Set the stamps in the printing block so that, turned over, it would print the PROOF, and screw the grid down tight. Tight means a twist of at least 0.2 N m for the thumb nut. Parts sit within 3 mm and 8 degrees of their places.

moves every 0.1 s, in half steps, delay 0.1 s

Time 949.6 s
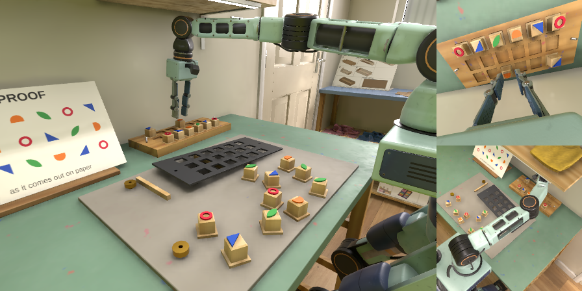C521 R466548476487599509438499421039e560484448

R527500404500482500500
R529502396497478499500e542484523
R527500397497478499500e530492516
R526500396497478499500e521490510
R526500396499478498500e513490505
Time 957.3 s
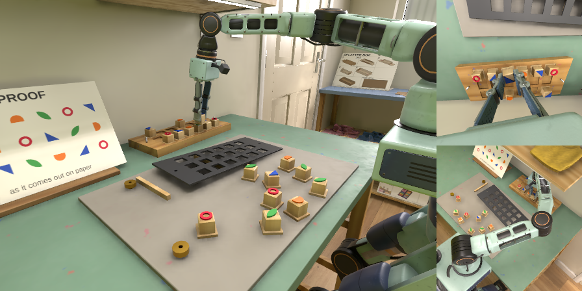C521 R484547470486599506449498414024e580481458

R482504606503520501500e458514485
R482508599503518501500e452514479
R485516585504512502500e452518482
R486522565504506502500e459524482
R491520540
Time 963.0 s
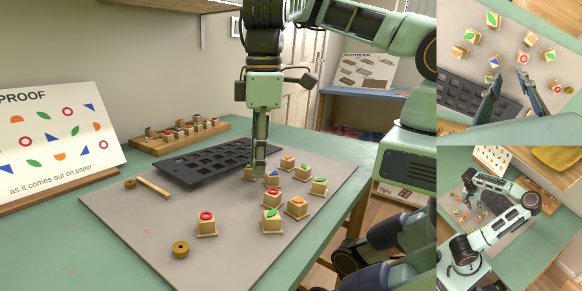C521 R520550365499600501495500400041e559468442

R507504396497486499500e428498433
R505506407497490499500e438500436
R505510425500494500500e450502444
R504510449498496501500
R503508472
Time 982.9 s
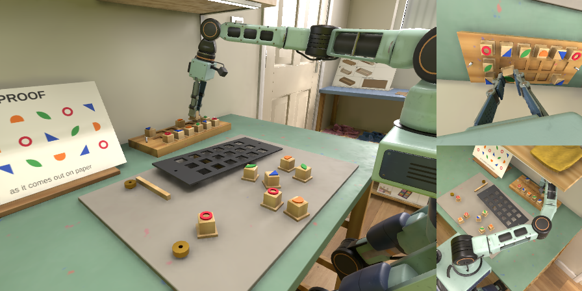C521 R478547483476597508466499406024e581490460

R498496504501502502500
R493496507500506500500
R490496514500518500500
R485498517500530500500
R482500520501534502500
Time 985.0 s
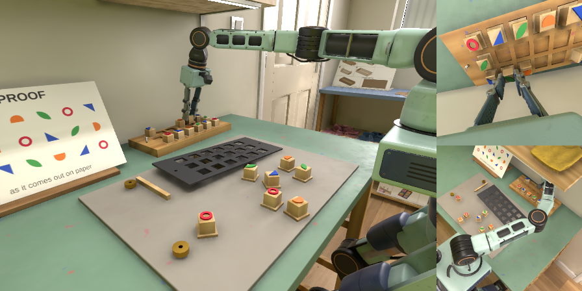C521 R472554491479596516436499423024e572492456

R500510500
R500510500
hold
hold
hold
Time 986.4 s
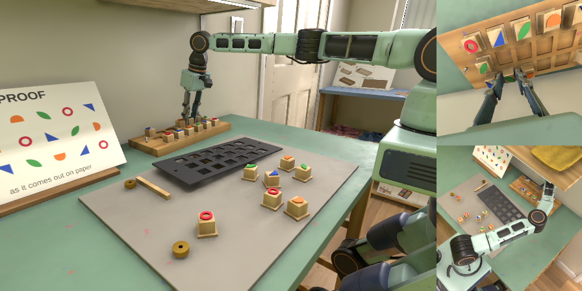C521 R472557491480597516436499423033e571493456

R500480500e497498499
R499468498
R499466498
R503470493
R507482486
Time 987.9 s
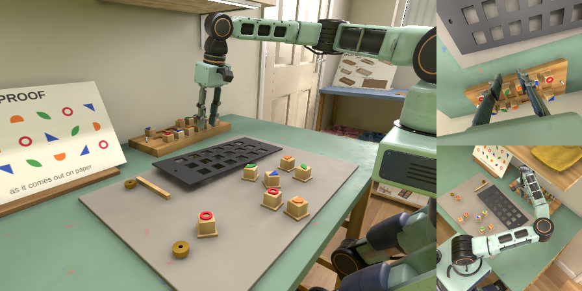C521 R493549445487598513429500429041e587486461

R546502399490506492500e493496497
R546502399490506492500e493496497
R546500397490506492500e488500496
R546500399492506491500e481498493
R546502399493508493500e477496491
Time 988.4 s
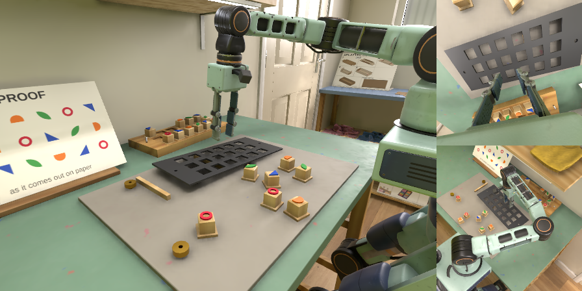C521 R506549418494600507425500434041e584485460

R544502398493508493500e476498492
R546500397491506494500e471498488
R546502397494506494500e464498486
R547502398494506494500e458496480
R546500397495506496500e453492476
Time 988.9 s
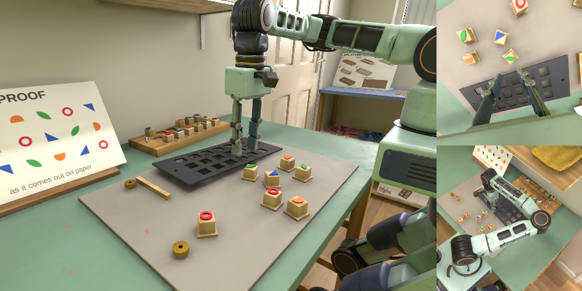C521 R518550390498600502421500439041e576484457

R546500397496506498500e448490473
R547500398496506498500e443488466
R546500399496508498500e439486459
R544502400497508499500e435484450
R539506411e438486448
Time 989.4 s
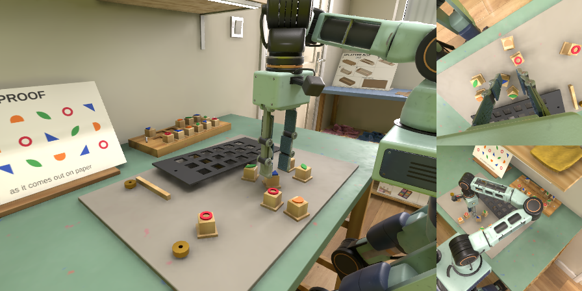C521 R531550363499600501417500444041e559479446

R535510426499502498500e445490450
R524512450e461498464
R512510471e479504483
R504506488
hold
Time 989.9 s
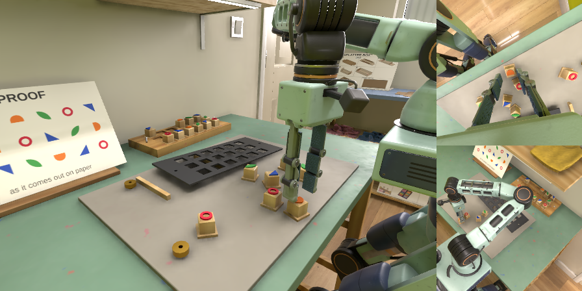C521 R536552351500600501416500445041e550478437

hold
hold
hold
hold
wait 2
R497514499
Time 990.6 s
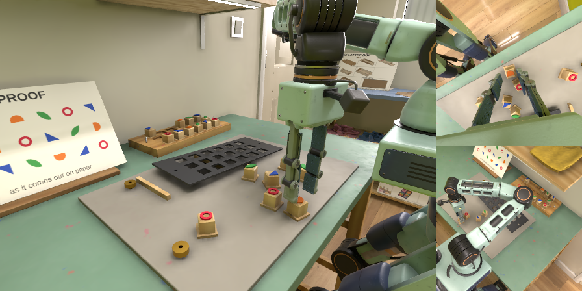C521 R536552351500600500417500445041e550478437

R494530499
R494536499
R497530499e496520505
R500518500
R501508502498500501473
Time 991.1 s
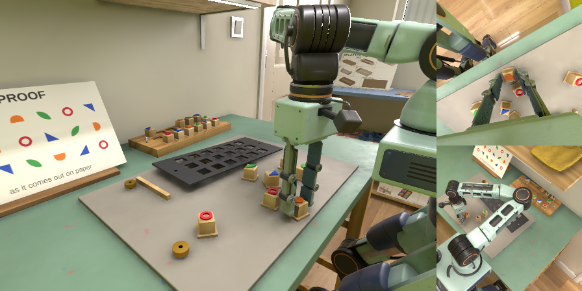C521 R535560350500600500417500445041e548482437

hold
R500500500500500500500
hold
hold
hold
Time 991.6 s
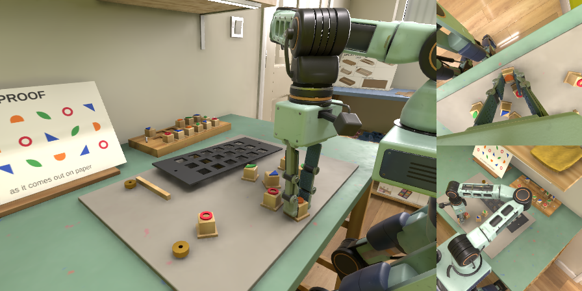C521 R535560350500600500417500445025e549482437

R500496500
R500480500
R498460504
R492450517500498500500e520484515
R482450534500492500500
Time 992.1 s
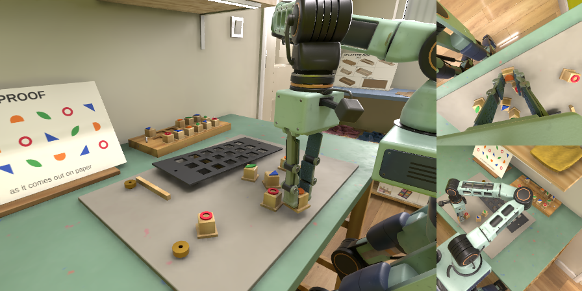C521 R535552352499600500417499444024e551479439

R468466556500480500500
R457484575502470499500e548518547
R453496587502464499500e551530547
R451498591501460502500e552526542
R449498592501460502500e548524535
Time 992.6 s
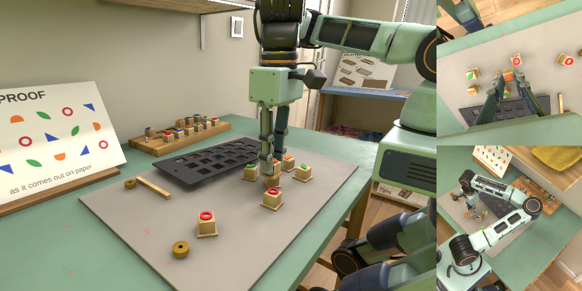C521 R523547372500600499436499423024e565483451

R448500591503460501500e542520530
R448502591503460501500e535520523
R449500592501460502500e531516518
R449500592501460502500e527514515
R449500592503460501500e519510511
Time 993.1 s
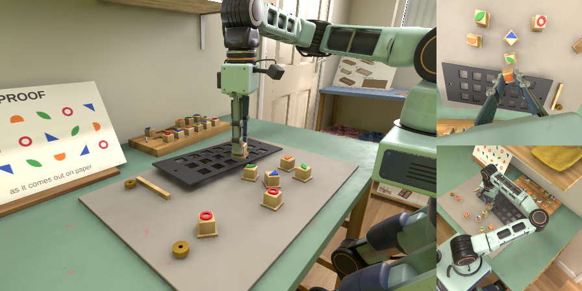C521 R510547398500600499469499405024e575489457

R448500591504460502500e512510507
R448500591502460503500e508510504
R447500593501460502500e500500500
R448500591501460502500e498476497
R448500591502458503500
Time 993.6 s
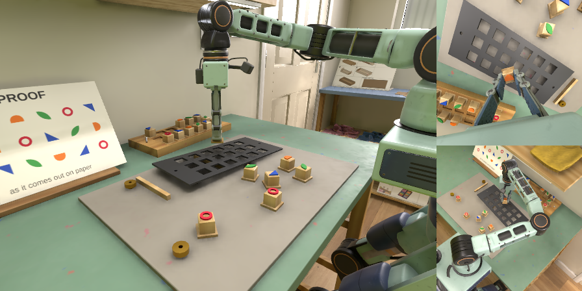C521 R496547423500600498506498400024e576489458

R448498591504458502500
R448500591503460501500e478498488
R449500592501460502500e472506487
R451500596502460503500e471506486
R456500595502460503500e466502482
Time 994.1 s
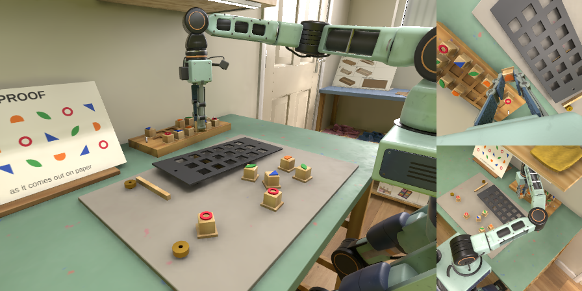C521 R483547448500600498543498410024e570489454

R461500596504460502500e461498478
R468498599504460502500e462496475
R481498600504460502500e464496476
R494500595504464502500e469498480
R510502580504474502500
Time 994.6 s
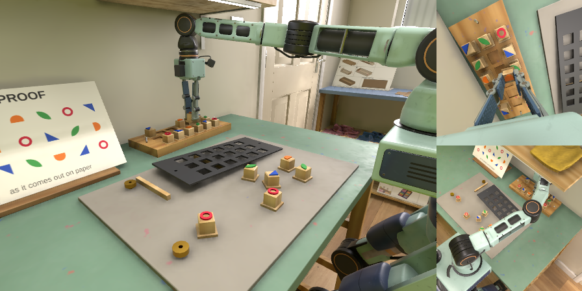C521 R477548475500600498573498431024e559488448

R521508556504486502500
R519514535
R508522516
R501522504
R500516500
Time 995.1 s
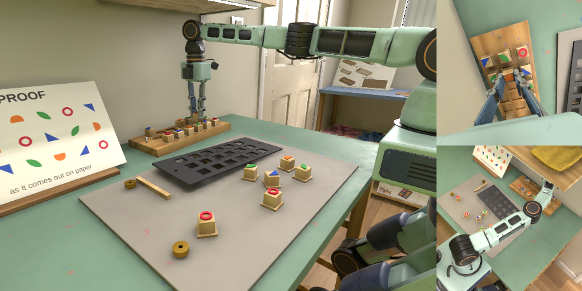C521 R480552484499600500577500436024e561490450

R499508498
hold
hold
hold
R501506497
R501512497
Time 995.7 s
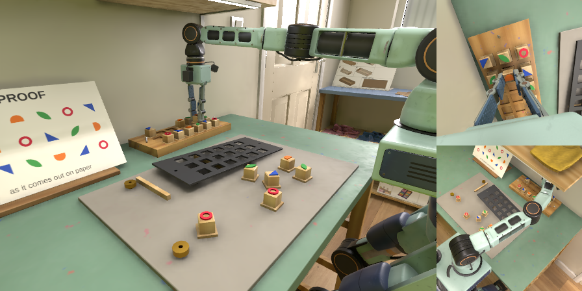C521 R480553484499600500577500436024e562491450

R500514500
R500514500
R500512500
R500510500
R500506500
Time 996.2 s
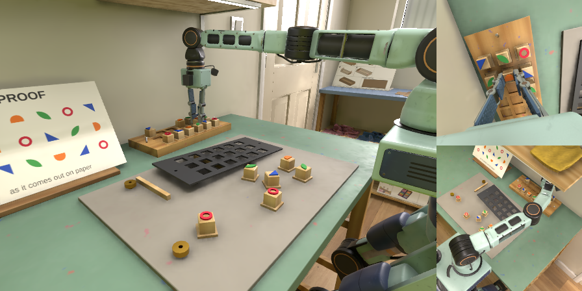C521 R480557484499600500577500436024e562492450

hold
hold
R500502500500500500510
R500502500500500500508
hold
hold
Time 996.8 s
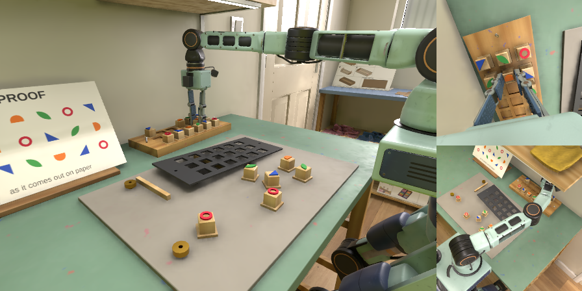C521 R480557484499600500577500436032e562492450

R500492500
R500476500
R500464500e498488497
R500458500e497486495
R501468494
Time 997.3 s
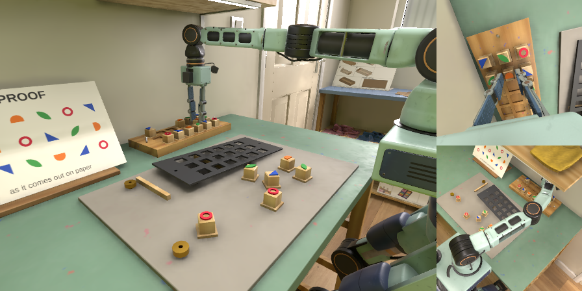C521 R480552484499600500577501436033e562490450

R507480486
R516492467498504501508
R529498439497512502500
R539500418497516502500e567508539
R546500407496520501500e566510533
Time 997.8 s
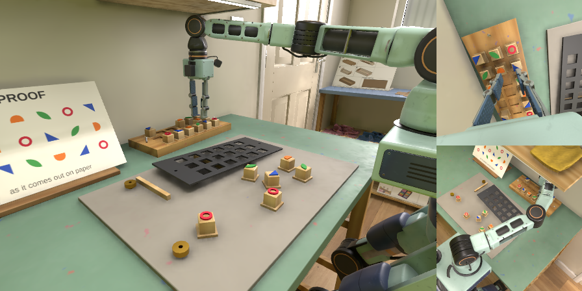C521 R485548474498600500573501432040e574489456

R547500401496522501500e558506526
R548500400496522501500e552504520
R547500401494522502500e547504516
R547500401494524502500e539502512
R547500398494524502500e533502509
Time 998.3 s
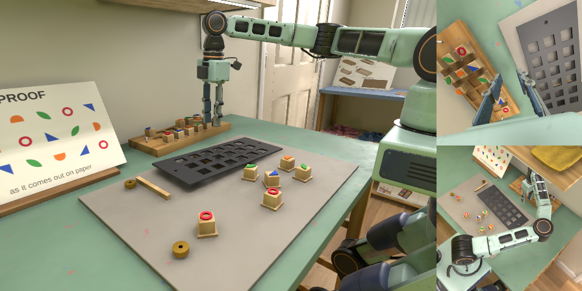C521 R497548447495600499557502418041e588489462

R547500398494522502500e530504509
R548500400495522503500e523500506
R546500399495524503500e514498503
R546500399496524501500e503496501
R547500401496522501500e493494497
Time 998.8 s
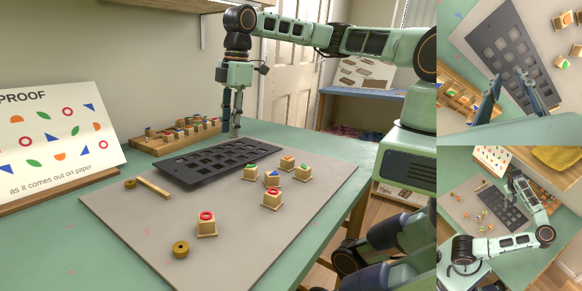C521 R510548420491600498538502408041e594488463

R546500399497522502500e488488496
R546500399498522501500e476482492
R546502399497522499500e462482487
R544506400496522498500e454484485
R541510410497518499500e449486481
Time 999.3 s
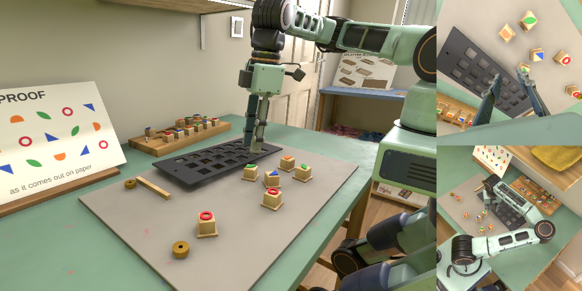C521 R523548393489599499518501402041e586483460

R535516426499510498500e452492482
R523518448499504498500e462502487
R512516471497502499500e480504492
R505510487
hold
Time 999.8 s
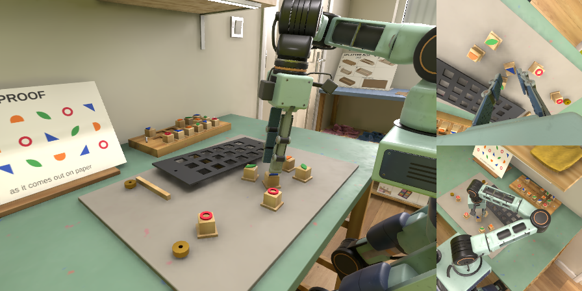C521 R529552378489599500510501401041e577482457

hold
hold
R500514500
R500528500500502500500
R500534500
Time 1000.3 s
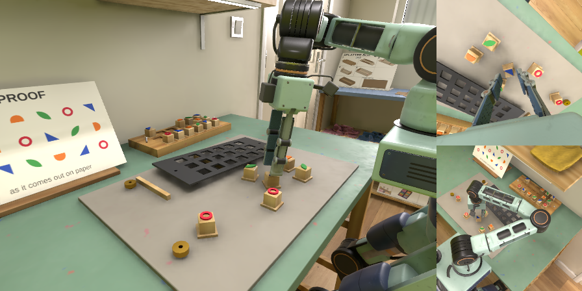C521 R530554378489599499510500401041e577484457

R500530500e496520501
R500518500
R500506500
hold
R500500500500500500473
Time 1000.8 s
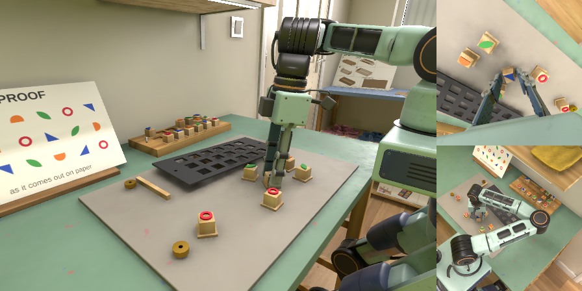C521 R529560378489599499509500400041e576486457

hold
hold
hold
hold
hold
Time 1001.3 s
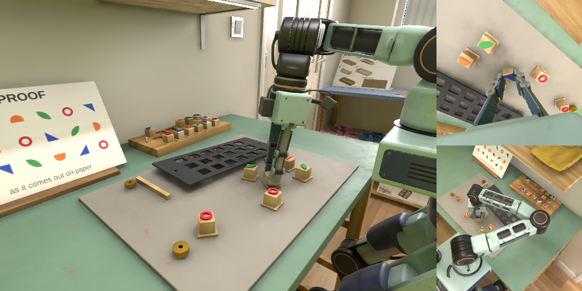C521 R529560378489599499510500400025e576486457

R500498500
R500480500
R499460503
R488450515500498500500e514480503
R478450532499494498500e523486506
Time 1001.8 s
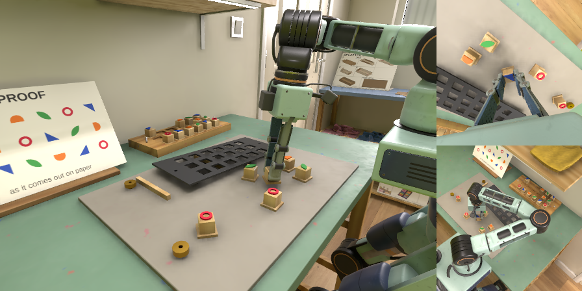C521 R529554378489599499510500400024e578483457

R460466556499488498500e532500512
R445482576500482500500e533512514
R437494586501478502500e528522513
R435498590501476502500e521522510
R434500592501476502500e511520505
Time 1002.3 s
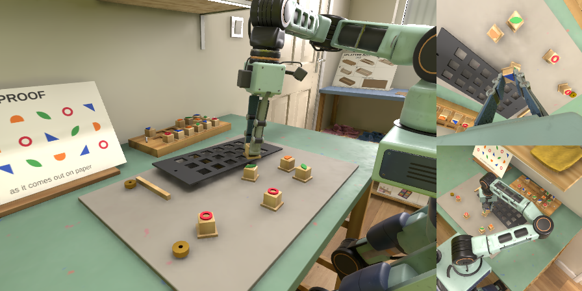C521 R516547396490599496525499403024e586486461

R434502592503476501500e505512504
R435502590504474502500e496514501
R435500590502474503500e489514498
R435500590502476503500e482510495
R434500588502476503500e476506492
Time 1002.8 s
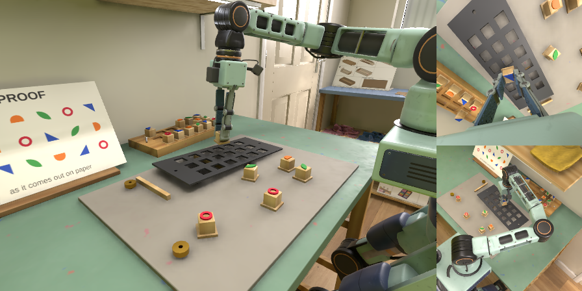C521 R499547421491599494547499412024e584490461

R432500589503476501500e468502488
R433502591503476501500e460498484
R433500591504474502500e452498479
R432498589502474503500e446498474
R434500588502476503500e434498467
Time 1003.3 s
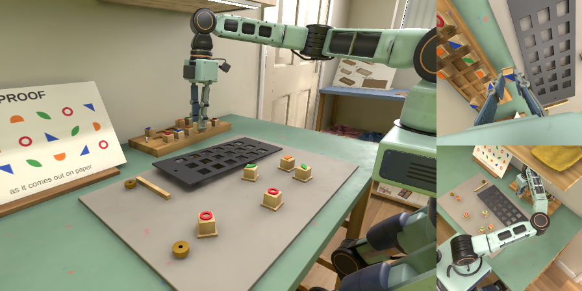C521 R481547446493599491567498426024e571491455

R436500587504478502500e429496456
R444500574505484504500e429494456
R455500555507492503500e441494455
R472504533
R485510517
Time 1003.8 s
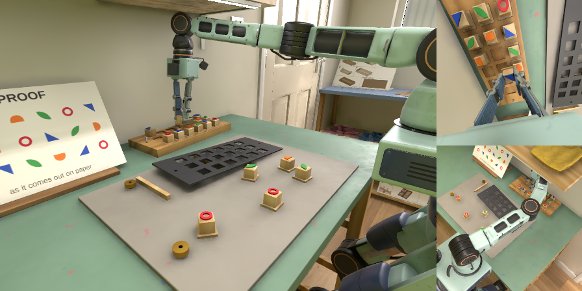C521 R467547465493599490577499436024e554490444

R494514506
R498522501500500500500
R497522499
R497516499
R500508500
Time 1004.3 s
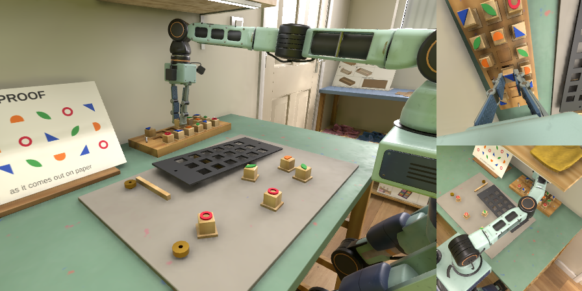C521 R466552466493599491577500436024e553492443

hold
hold
hold
R499506498
R499512498
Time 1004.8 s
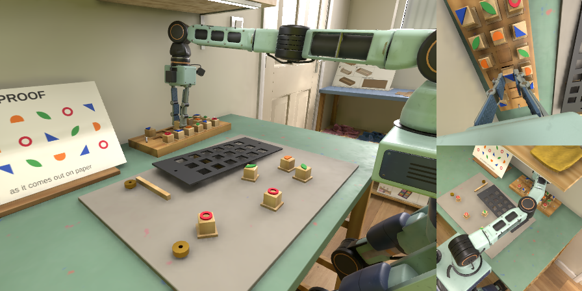C521 R466553466493599491577500436024e554492444

R500514500
R500514500
R500514500
R500510500
R500506500
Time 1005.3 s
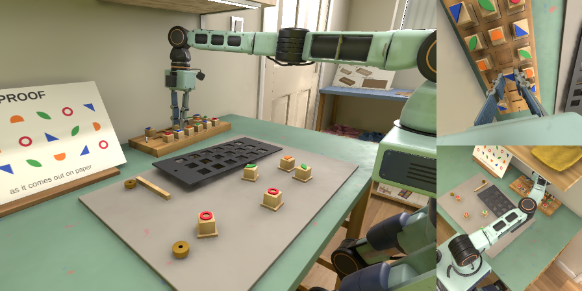C521 R466557466493599491577500436024e554494444

hold
hold
R500502500500500500510
R500502500500500500508
hold
hold
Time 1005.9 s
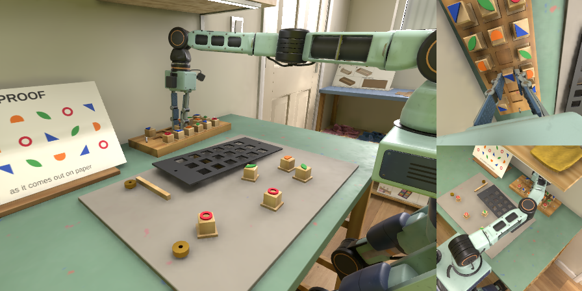C521 R466557466493599491577500436032e554494444

R500490500
R500476500
R500464500
R500460500
R504466495
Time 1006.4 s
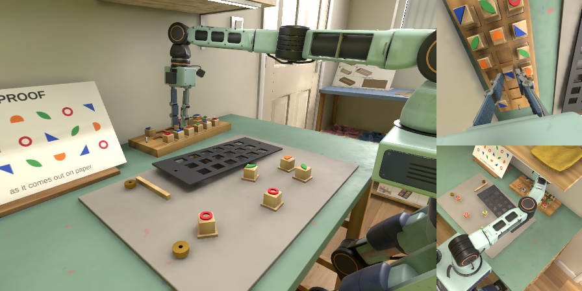C521 R466552466493599491577500436033e554490443

R512482489500498500500e520498515
R529492475498490501508e543508536
R548498453498480501500e570510550
R566498436498470501500e579510553
R575500428496462501500e579510546
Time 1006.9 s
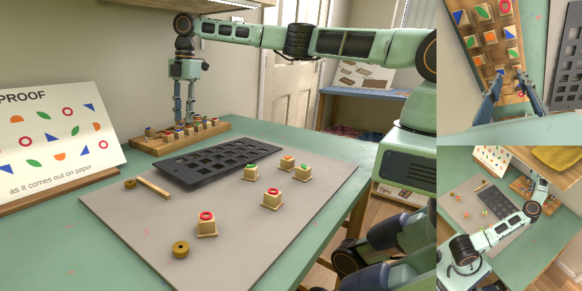C521 R474548459493599491583501445041e568491453

R578500426493458500500e568512536
R581500424493456500500e566516530
R580500425494458499500e557514524
R580502425493458497500e551514519
R578500423492456498500e543512514
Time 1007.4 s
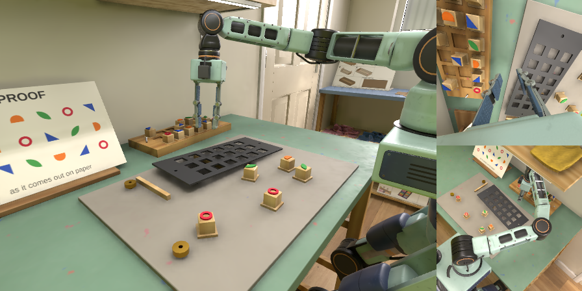C521 R495547439495599487598502480040e586494461

R580502425493458497500e537520511
R578498423493458497500
R577500424493458497500e533474506
R578502423495456496500e528478505
R580498425495456496500e519498504
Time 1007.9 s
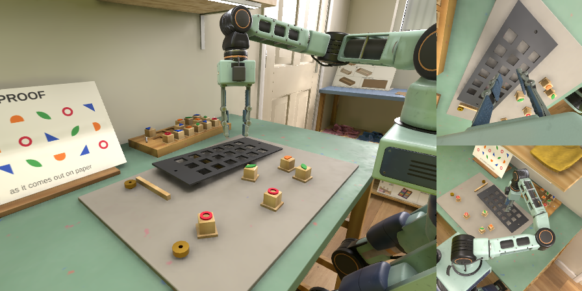C521 R516548418502598483598501519041e596493464

R578498423495456496500e515508504
R577500424496458498500e506508501
R577502424498458497500e494506499
R578506423498460497500e489506498
R570512431498468497500e490506499
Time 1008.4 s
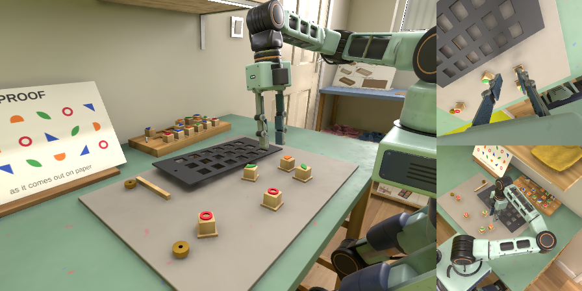C521 R538548398510598484583500556041e597495464

R559516444498478497500e490510499
R541516460499488498500
R520516477
R508510490
hold
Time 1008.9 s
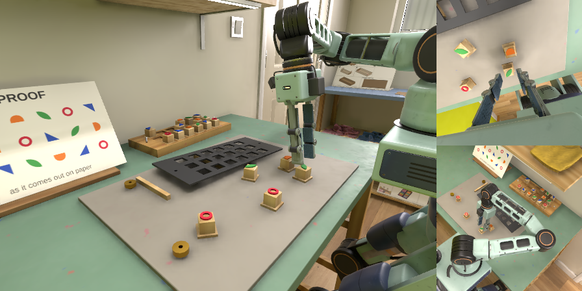C521 R549552386513598486574500567041e595496464

R502500499497500499500
R500500500
hold
R500508500
R500522500500498500500
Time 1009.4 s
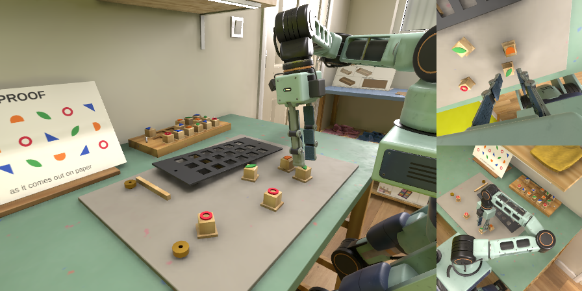C521 R549552386513598485574501567041e596497464

R500530500
R500532500
R500524500e499522498
R500512500e499514498
R500504500500500500473
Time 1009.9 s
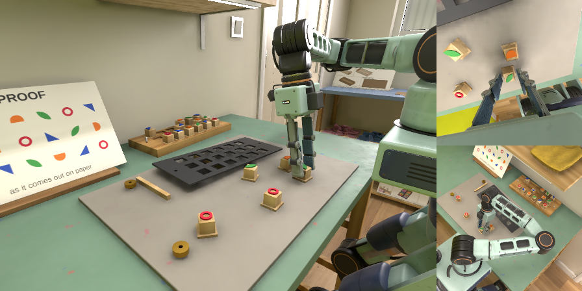C521 R549559386514598485574500568041e596501464

hold
hold
hold
hold
hold
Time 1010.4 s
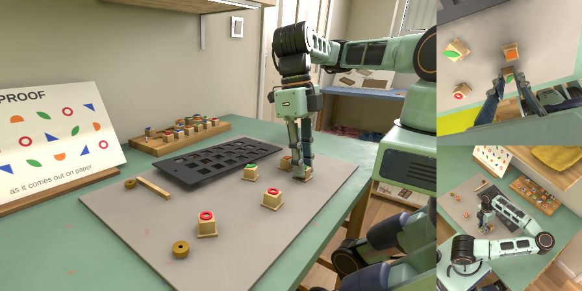C521 R549560386514598485573500568025e596501464

R500488500
R498468501
R492454506
R480450516500504500500e496474498
R461458531500514500500e499482498
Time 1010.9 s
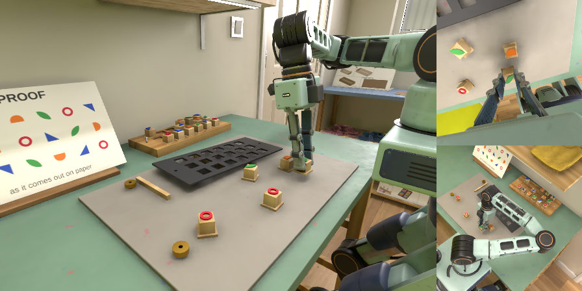C521 R548552387513598485574501568024e596496464

R439474549500526500500e502486499
R423488561500536500500e503494501
R420498564500538500500e497498499
R418500565501540502500e494496499
R415502567501542502500e488490496
